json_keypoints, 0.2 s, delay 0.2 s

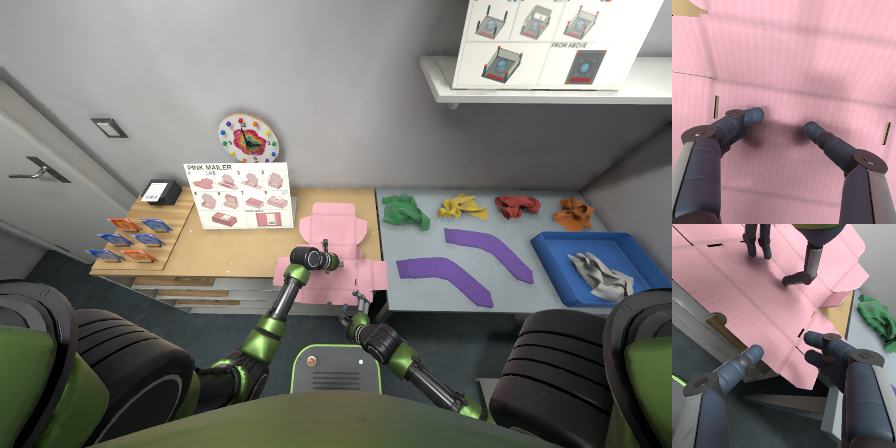R 316 -53 848, 83 12 -55, 48 -65 58, 44, tips 0 -31 145, 12 30 146, -12 30 146. L 469 43 820, 29 6 -95, 4 -100 -5, 53, tips 0 30 143, 12 -30 145, -12 -50 146. Base. Camera 98 0 1687, 55 1 -83, 1 -100 0
{"right": {"points": [216.8, -67.9, 913.9, 300.4, -32.4, 829.1, 331.4, -74.4, 866.5], "thumb": [0.0, -31.4, 145.3], "index": [11.5, 29.6, 146.3], "middle": [-11.5, 30.1, 146.3]}, "left": {"points": [433.4, 36.5, 934.4, 469.9, 7.0, 818.1, 467.4, 79.6, 821.7], "thumb": [0.0, 30.1, 143.3], "index": [11.5, -29.9, 145.5], "middle": [-11.5, -49.6, 145.6]}, "base": [0.0, 0.0, 0.000]}

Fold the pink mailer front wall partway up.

{"right": {"points": [226.0, -43.1, 866.6, 321.8, -21.7, 790.5, 346.7, -54.8, 839.4], "thumb": [0.0, -30.8, 145.3], "index": [11.5, 29.3, 146.5], "middle": [-11.5, 29.7, 146.1]}, "left": {"points": [432.3, 38.3, 921.6, 468.8, 3.1, 805.4, 465.9, 84.8, 808.6], "thumb": [0.0, 40.0, 145.3], "index": [11.5, -39.8, 146.5], "middle": [-11.5, -39.0, 146.6]}, "base": [0.1, 0.1, 0.000]}
